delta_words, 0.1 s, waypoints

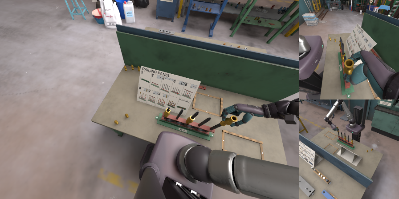R 399 539 162, -40 84 -36, -66 1 75, 29, tips 14 24 124, 23 67 125, 6 68 125, -10 43 56, -22 42 51. Base. Head 25 62. Camera 834, 0 88 47, 100 0 0

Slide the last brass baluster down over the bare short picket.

R down 12 tipaway 0 close 15t502521494i499490497m500489496r500500500l501500500 B500500500 E495499
